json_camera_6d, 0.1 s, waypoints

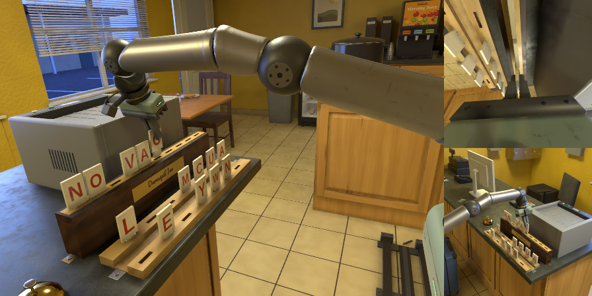R -177 -36 804, 20 72 67, -89 -15 42, 5. Base. Camera 405, -7 -93 -35
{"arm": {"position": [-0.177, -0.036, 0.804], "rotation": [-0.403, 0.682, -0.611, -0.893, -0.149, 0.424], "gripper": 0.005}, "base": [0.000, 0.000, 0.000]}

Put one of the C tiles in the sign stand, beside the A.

{"arm": {"position": [-0.178, -0.036, 0.804], "rotation": [-0.403, 0.681, -0.611, -0.894, -0.149, 0.423], "gripper": 0.000}, "base": [0.000, 0.000, 0.000]}
